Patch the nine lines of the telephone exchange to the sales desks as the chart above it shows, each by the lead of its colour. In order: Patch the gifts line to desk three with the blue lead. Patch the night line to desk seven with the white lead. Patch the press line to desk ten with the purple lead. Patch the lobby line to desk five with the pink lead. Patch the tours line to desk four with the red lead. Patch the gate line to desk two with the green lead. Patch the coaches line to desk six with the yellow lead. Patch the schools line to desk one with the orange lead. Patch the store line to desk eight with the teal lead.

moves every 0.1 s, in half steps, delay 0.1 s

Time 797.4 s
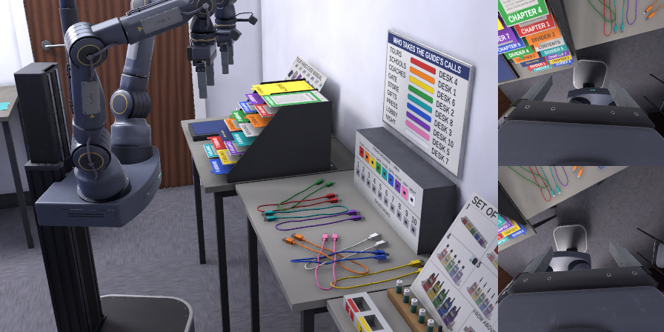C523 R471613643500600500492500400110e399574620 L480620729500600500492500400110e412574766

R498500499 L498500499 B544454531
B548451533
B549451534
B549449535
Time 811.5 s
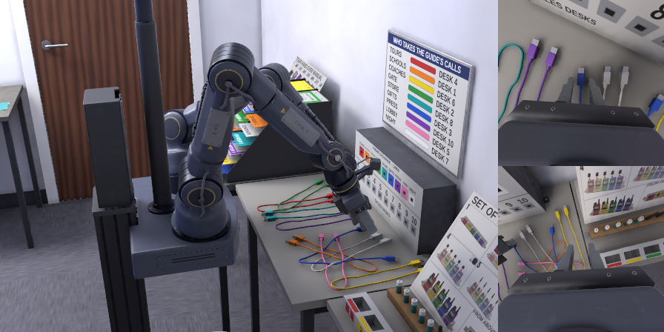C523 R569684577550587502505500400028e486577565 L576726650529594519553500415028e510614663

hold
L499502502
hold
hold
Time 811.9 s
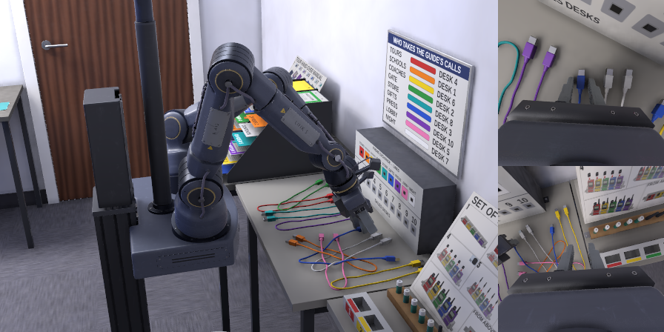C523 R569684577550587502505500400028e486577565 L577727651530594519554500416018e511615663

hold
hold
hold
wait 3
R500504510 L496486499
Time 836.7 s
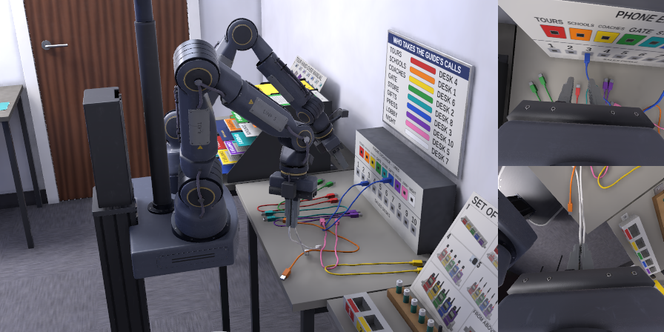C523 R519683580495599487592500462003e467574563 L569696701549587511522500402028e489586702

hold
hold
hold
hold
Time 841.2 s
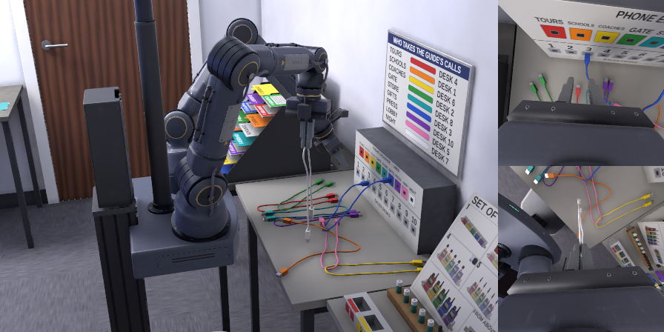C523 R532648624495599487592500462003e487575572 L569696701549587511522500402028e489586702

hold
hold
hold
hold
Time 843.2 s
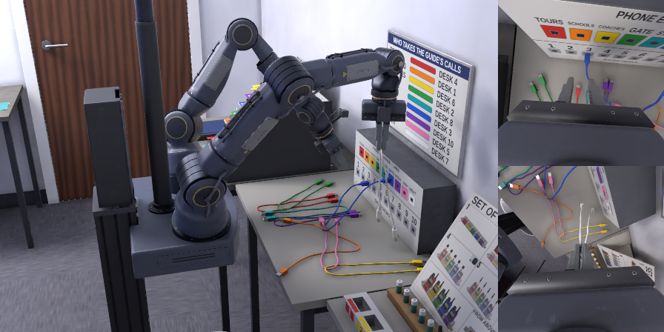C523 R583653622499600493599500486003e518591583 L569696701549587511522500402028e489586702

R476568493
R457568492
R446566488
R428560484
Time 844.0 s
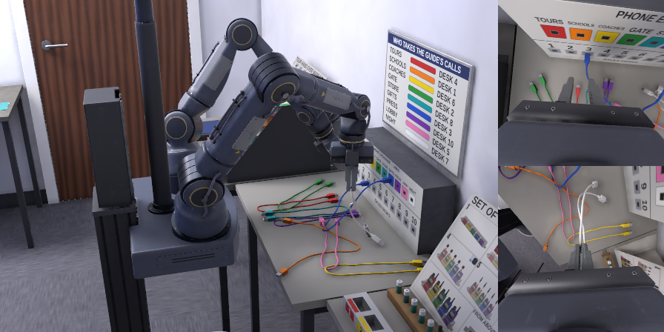C523 R557679616500600493599499487003e506584573 L569696701549587511522500402028e489586702

R405560479500506502500
R413566481498508500500
R416572483498510500500
R421578486500510500500
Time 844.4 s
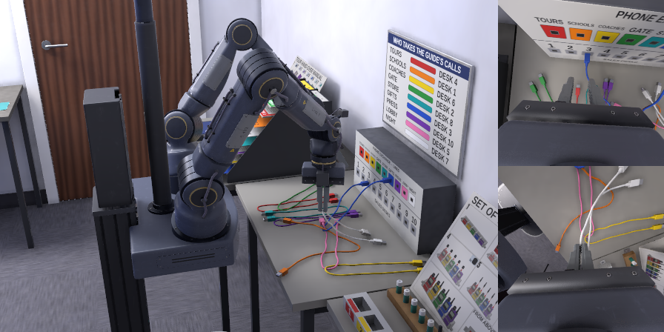C523 R538694612499600492598499481003e502582572 L569696701549587511522500402028e489586702

R427580486500510500500
R438580488500510502500
R448580489500508502500
R461578493
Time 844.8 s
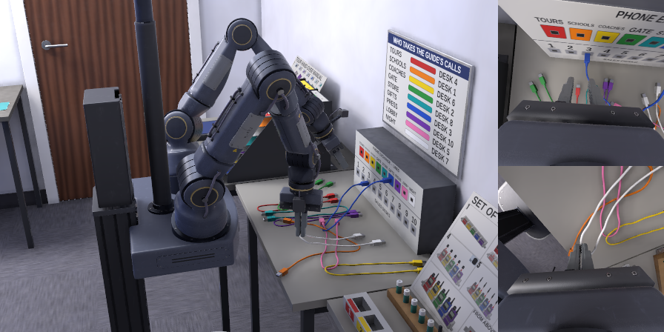C523 R525712609498600493597500474003e510586577 L569696701549587511522500402028e489586702

R472572496500502498500e557536552
R481556496
R487534497500500500521
R494516499
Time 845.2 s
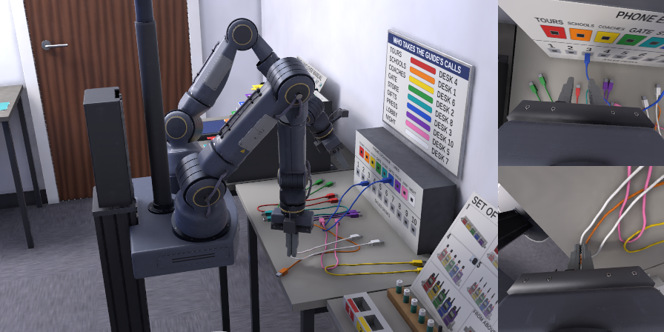C523 R521724608498600492596500473003e519592586 L569696701549587511522500402028e489586702

hold
hold
hold
hold
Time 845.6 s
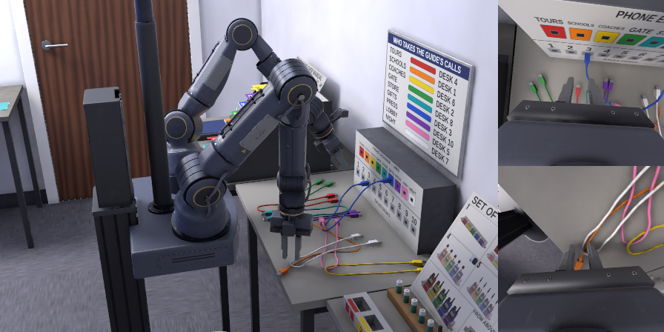C523 R520724609498600492596500473024e520592587 L569696701549587511522500402028e489586702

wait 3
R498488500 L495498487500496500500
R499470502 L491498469500492500500
R501444504500502500500 L484498442500486500500
R511426510502506500500 L482498422500478500500
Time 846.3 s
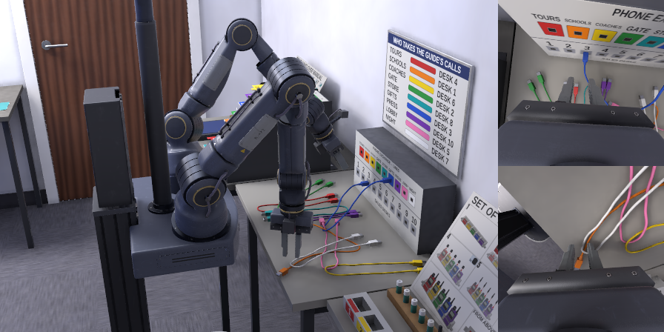C523 R521720609498600492596500473024e515588582 L568696697548587513526500403028e489585695

R540438521513524495500 L480498412500474500500
R574462534522544491504 L480500414500474500500
R594480540527554485500 L483500436500482500500
R598484543529556483500 L488500458500488500500
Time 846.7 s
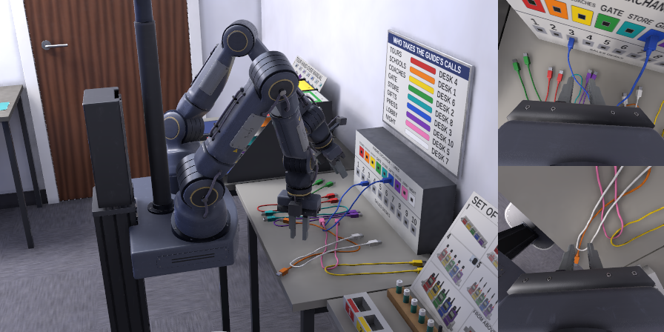C523 R531709614502600503588500453024e509585575 L565696679545587521543500409028e488585677

R598484541526556480500 L494498481
R599484538523556476500
R601484538521556475500
R598484535518556473500
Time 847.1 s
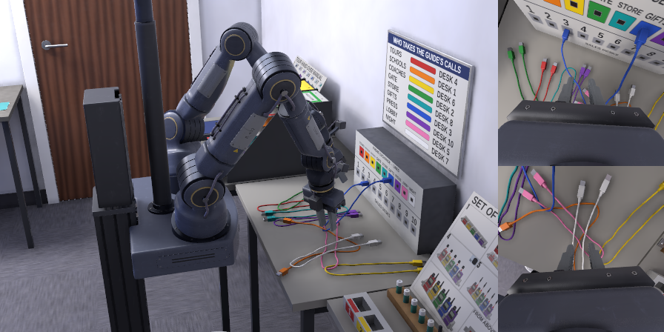C523 R553706622522596517562500421028e511585581 L564696675544587523546500411028e488585675

R589484530514552474500
R581484528511544475500
R560486519506532480500
R538488512503520485500
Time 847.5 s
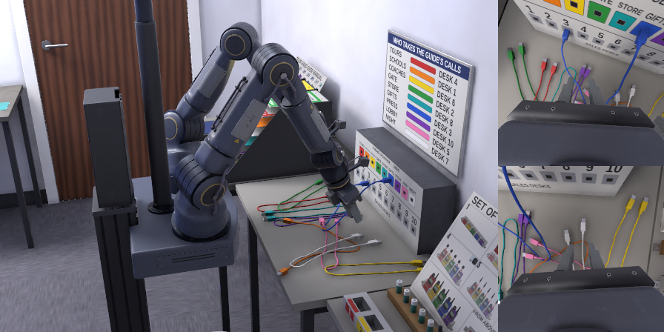C523 R572704628544589514531500405028e509584604 L564696675544587523546500411028e488585675

R515492505500510492500
hold
hold
R498500499500500500500
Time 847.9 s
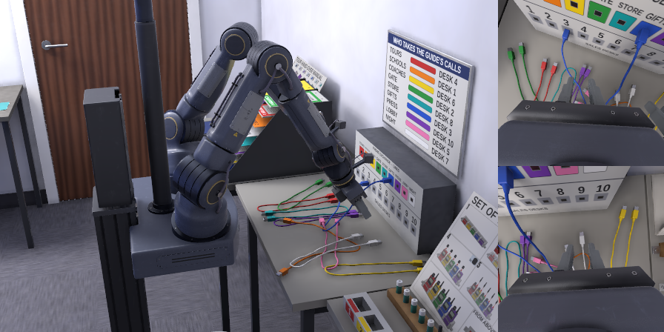C523 R575702629548587512524500403028e507585610 L564696675544587523546500411028e488585675

hold
hold
R502510501
R507528503
R513554503500498500500
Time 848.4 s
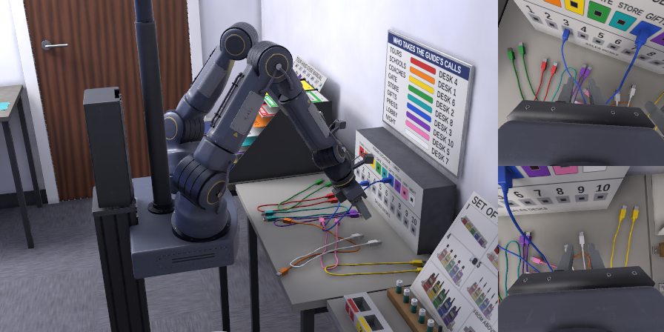C523 R576704629548587512524500403028e509587613 L564695675544587523546500411028e488585675

R519576504
R521584503
R519578504e538574565
R513556503e526558549
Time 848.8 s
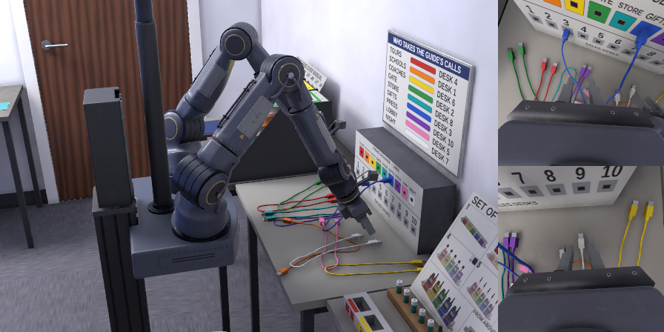C523 R580720630548587512525500403028e518601626 L564696675544587523546500411028e488585675

R507536503e517538529
R504516501e511518510
Re504508501
R498498500
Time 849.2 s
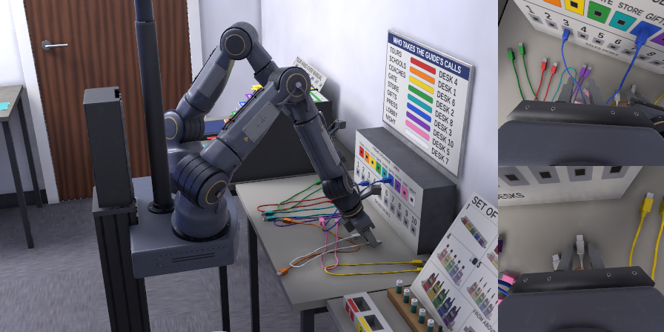C523 R582727631548587512525500403028e520606630 L564696675544587523546500411028e488585675

R496496499501500498472
hold
R498500500500500500500
hold
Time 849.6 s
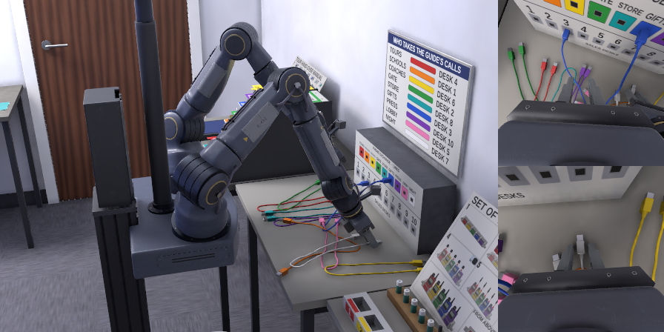C523 R582727630549586513525500403028e520606630 L564695675544587523546500411028e488585675

R500498500
hold
hold
hold
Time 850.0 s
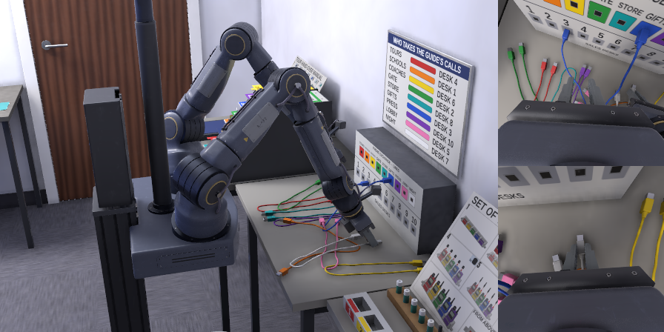C523 R582727630549586513525500403014e520606630 L564696675544587523546500411028e488585675

R494488499
R489472498
R483448496
R478428495 L498498499
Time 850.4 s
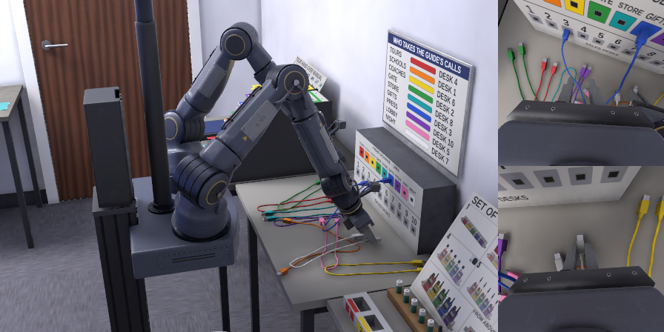C523 R580722630549586513525500403014e517601627 L564696675544587523546500411028e488585675

R473408492 L498500490
R473406488 L499502478
R484426467 L500504457500498500500
R500456440 L500506436
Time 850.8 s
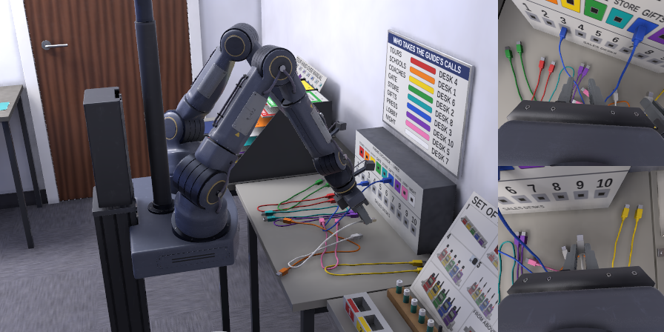C523 R576704627549586513525500403014e508585610 L564696671544587523546500411028e488586672

R516488418 L502508419500498500500
R525506406 L501512407
R528514407 L500518405500498498500
R524512418 L501526407500498498500
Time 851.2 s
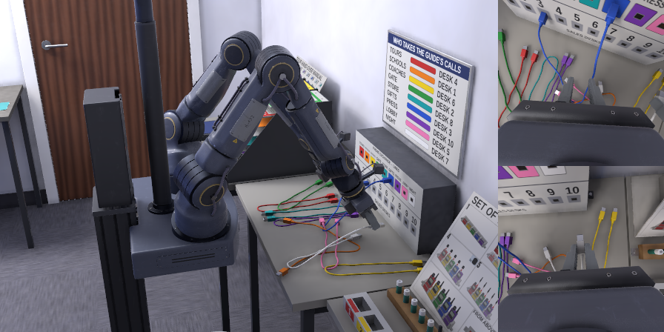C523 R581704608549587513525500403014e513586590 L565699652544587523547500412028e489591660

R515508443 L500526420500498500500
R510504465 L499524433500498500500
R503502487 L500516455
L499510471
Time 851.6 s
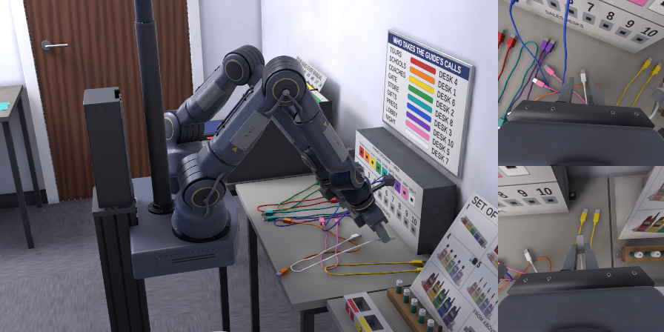C523 R583705599549586513525500403014e514588579 L565704637544587524549500413028e491598650

L499504488
hold
R498498500
hold
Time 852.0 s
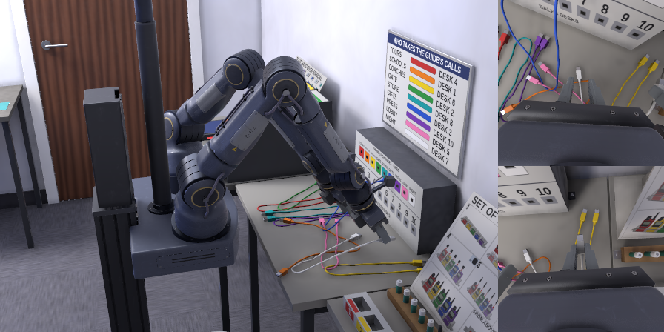C523 R583706599549586513525500403014e515588580 L565705636544587524549500413028e491599649

hold
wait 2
R497498503
R497498505 L499498502
hold
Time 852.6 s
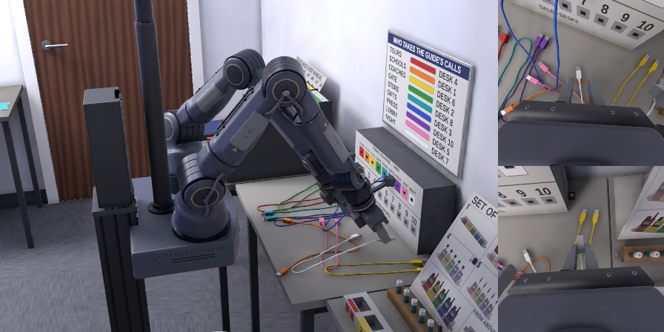C523 R583705599549586513525500403014e514588580 L565705636544587524549500413028e491599649

hold
L497498503
hold
R498492500
R498482500
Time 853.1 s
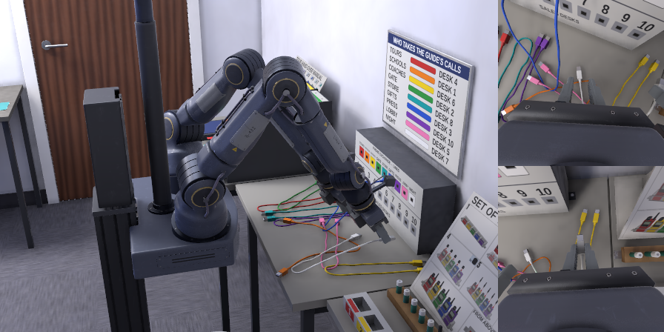C523 R583705599549587513525500403014e514588579 L565705636544587524549500413028e491599650

R499464502
R496442501
R496428501
R496422501
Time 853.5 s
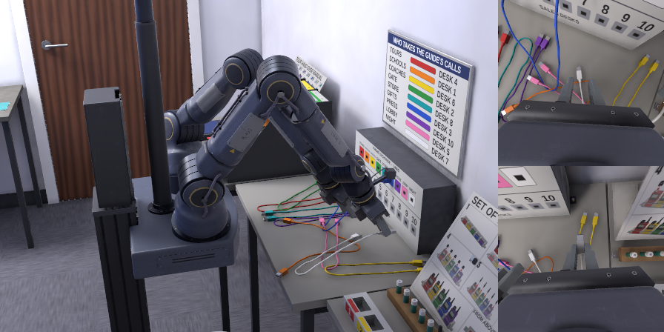C523 R583696599549586512525500403014e507585570 L565705636544587524549500413028e491599650

R499434502
R499454502
R499476502
R499490502
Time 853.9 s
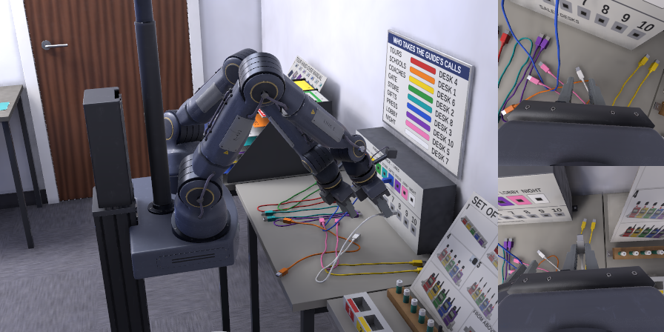C523 R583685599549587513525500403014e501583566 L565705636544587524549500413028e491599650

hold
hold
hold
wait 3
R498498492 L500498500501494498500
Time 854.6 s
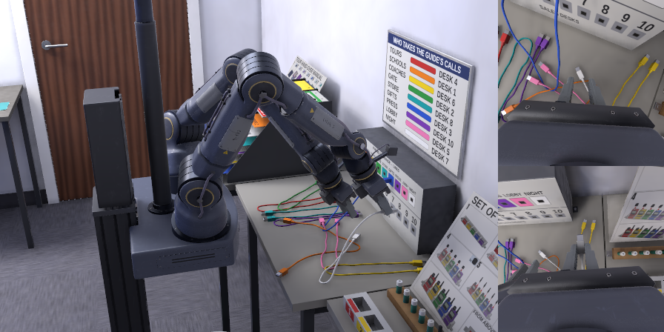C523 R583684599549586513525500403014e501583566 L565705636544587524549500413028e491599650

R499498480 L502500500504486493500
R499498461 L503502497509472488500e494530456
R499498451 L507504494512462483500
R500498457 L509508496518452479500
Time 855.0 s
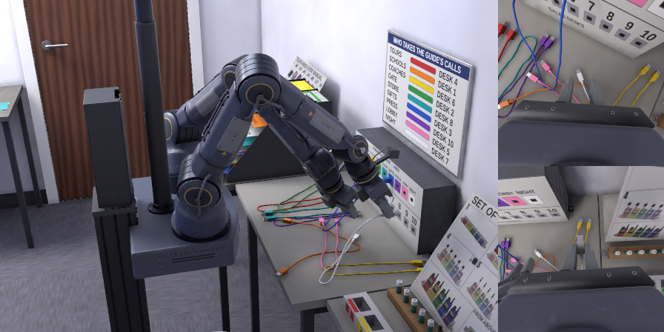C523 R583684592549587513525500403014e499583562 L566706635545581537564500423028e490605641

R500496473 L508516498522450479500
R499498488 L509540504519458483500
L511562512514470489500
L511574520509484494500
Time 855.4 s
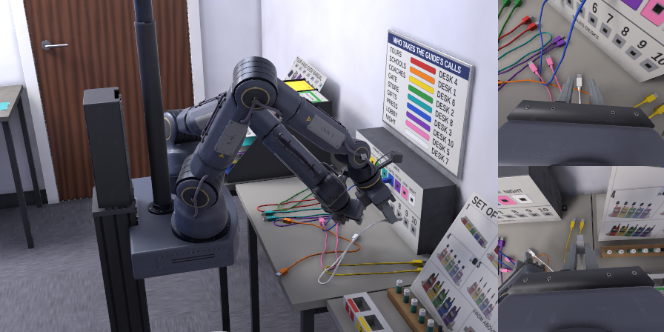C523 R584684588549586513525500403014e498584560 L569714636539570560584500446028e492624629

L509574521503494497500
L506556517
L504534509498500499472
L501514506
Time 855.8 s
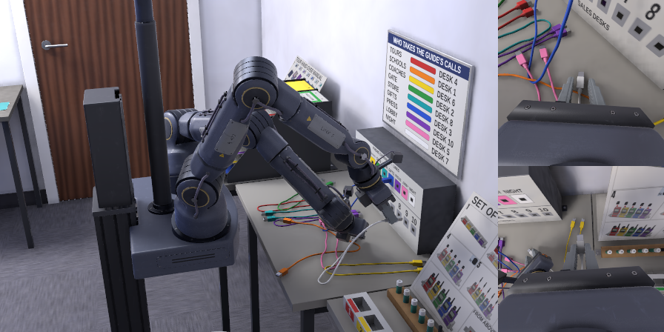C523 R584684588549586513525500403014e498584560 L571726639538568563586500449028e496634628

L499504502500502500500
hold
hold
hold
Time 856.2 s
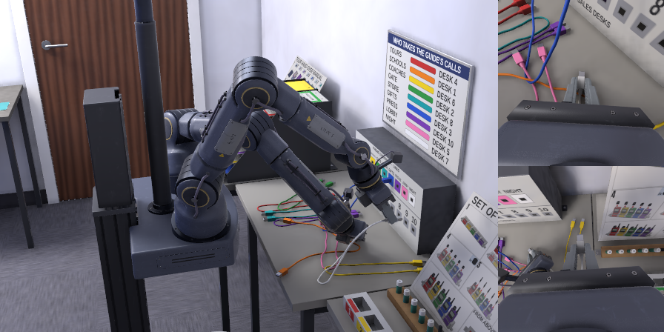C523 R584684588549586513525500403014e498584560 L571727639538568562585500448014e496635628

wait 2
R498486509 L496486499
R500472518 L494470493
R503450532e488492503 L491444488
R507432546500502500500e487490507 L488424482
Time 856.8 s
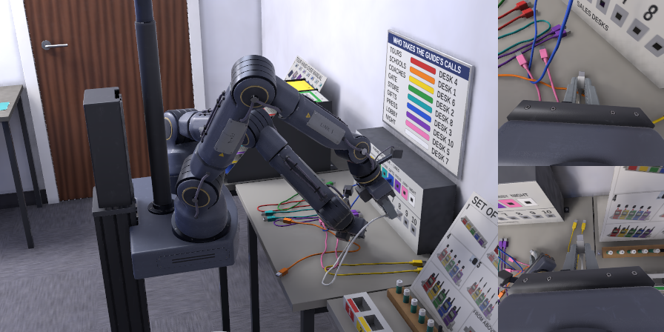C523 R584679591549587513525500403014e496582561 L570721637538568562585500448014e494630628

R511414555 L485404481
R510408561500502500500 L491398486500506500500
R510408561500504500500 L515410513500528500500
R511408563 L541426542500550500500
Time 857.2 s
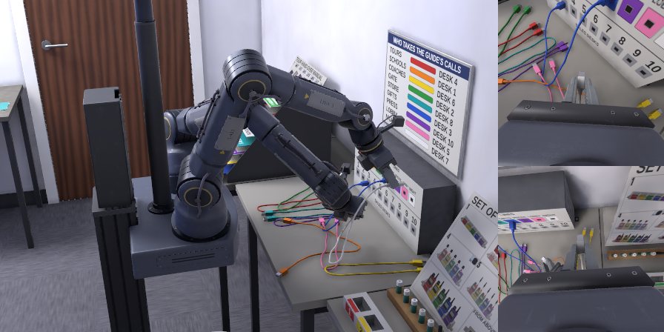C523 R587661603549587512523500403014e494580564 L570701635543568559581500441014e488615631

R510412561500502500500 L553436560502560500500
R508422553500502500500 L553438560502564500500
R507442537 L552440556502564500500e498426581
R503464522 L547452553500560500500e507442583
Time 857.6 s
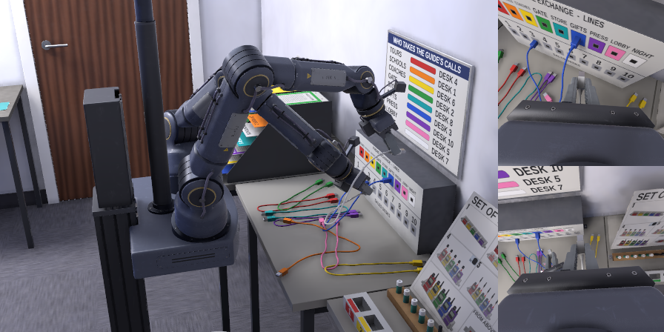C523 R589645614549587511521500402014e495579568 L581689647565568535546501411014e486598645

R501482512 L539492542500548500500
L525540527500530500500
L516572515500516500500
L508582506
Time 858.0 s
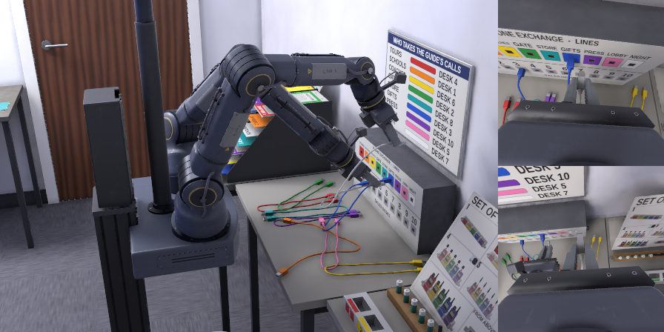C523 R590643615549587511521500402014e495579568 L588694654571568517523501403014e490599647

L505586503
L506576501
L513554503
L516530507
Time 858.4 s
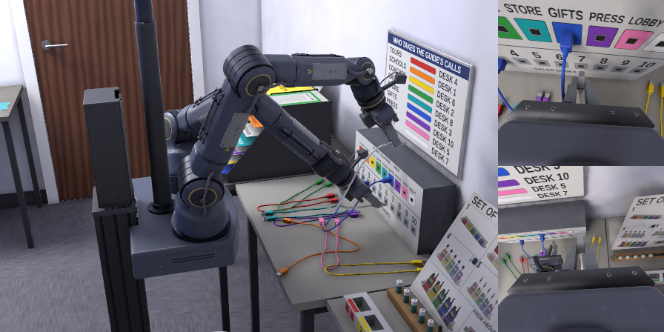C523 R590643615549587511521500402014e495579568 L590710654571568517522501403014e492616635

L510508506
hold
L498498500
hold
hold
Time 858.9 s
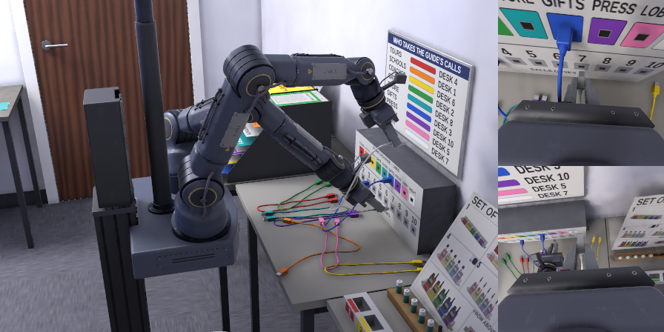C523 R589643615549587511521500402014e495579568 L592712655571568517522501403014e494617635

hold
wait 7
L505500503501502498500
L514500505501502496500
L518502506
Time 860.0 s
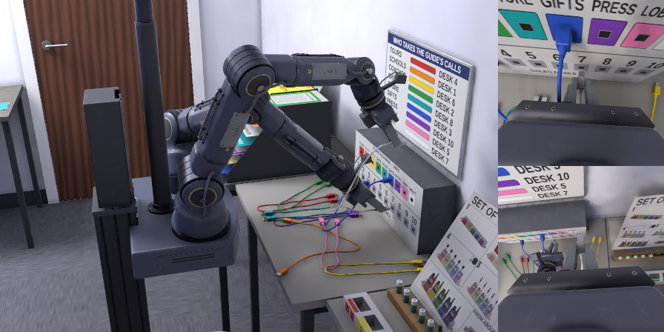C523 R590643615549587511521500402014e495579568 L593712655572567517521501402014e494619634

L518500508
L518500508500500498500
L520496506
L522498505501500498500
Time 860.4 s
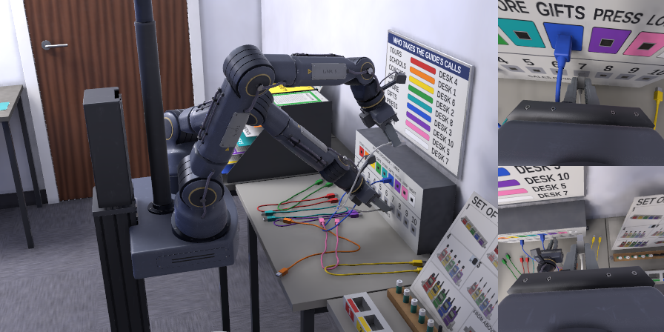C523 R589643615549587511521500402014e495579568 L597712656572567517522501402014e497620637

L522498505501500496500
L520498506
hold
hold
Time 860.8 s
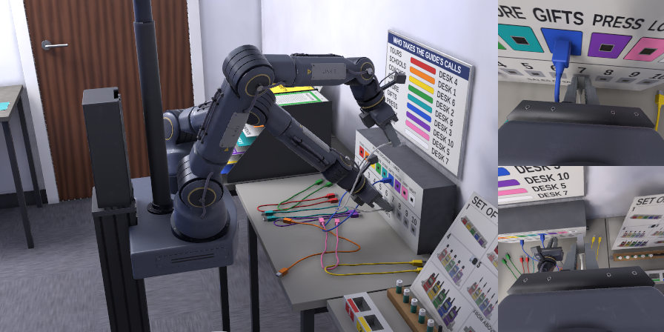C523 R589643615549587511521500402014e495579568 L598712656573566517522501402014e498620638

L504498501
L498498500
L496496501
L496496501500500498514
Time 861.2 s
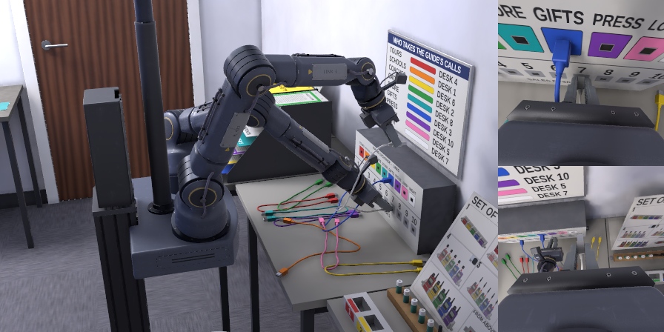C523 R590643615549587511521500402014e495579568 L598712656573566517522501402014e497622635

hold
L498496500
hold
hold
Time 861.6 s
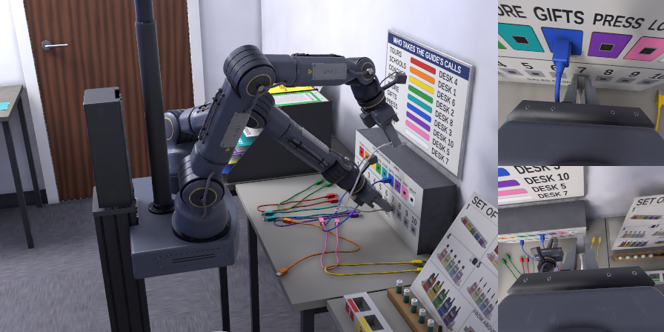C523 R590643615549587511521500402014e495579568 L598712656573566517522501402025e497622635

hold
hold
hold
R499512504 L490492500
R500528508 L479484497
